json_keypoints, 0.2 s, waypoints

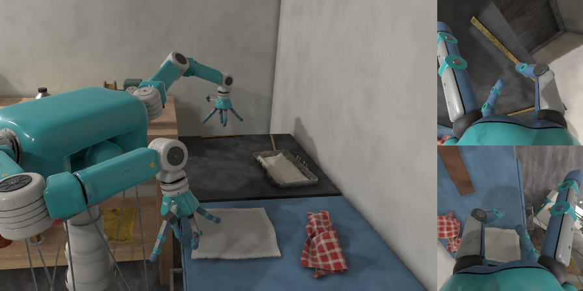R 517 -100 156, 25 2 -97, -93 27 -24, 31, tips 0 -22 123, 93 0 111, 0 22 123, -93 0 111. L 32 824 82, 1 0 -100, -73 69 0, 30, tips 0 22 123, 96 0 109, 0 -22 123, -94 0 111. Base. Camera 950 -671 698, -49 78 -39, 84 54 3
{"right": {"points": [486.8, -102.2, 272.6, 540.3, -107.0, 162.3, 493.0, -93.6, 150.4], "thumb": [0.0, -22.1, 123.4], "index": [93.0, 0.0, 111.4], "middle": [0.0, 21.9, 122.9], "ring": [-93.2, 0.0, 111.2]}, "left": {"points": [30.9, 823.6, 201.8, 13.4, 840.7, 81.7, 49.7, 806.4, 81.9], "thumb": [0.0, 21.7, 123.4], "index": [96.1, 0.0, 108.7], "middle": [0.0, -21.7, 123.2], "ring": [-94.0, 0.0, 110.5]}, "base": [0.0, 0.0, 0.000]}

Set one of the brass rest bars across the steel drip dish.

{"right": {"points": [486.5, -102.2, 272.7, 540.1, -107.1, 162.4, 492.6, -93.5, 150.5], "thumb": [0.0, -22.4, 123.3], "index": [95.9, 0.0, 108.5], "middle": [0.0, 22.2, 123.2], "ring": [-96.4, 0.0, 108.0]}, "left": {"points": [26.8, 827.7, 184.7, 10.0, 844.0, 64.4, 46.3, 809.6, 65.0], "thumb": [0.0, 21.4, 123.1], "index": [95.8, 0.0, 109.1], "middle": [0.0, -21.6, 123.2], "ring": [-96.4, 0.0, 108.2]}}
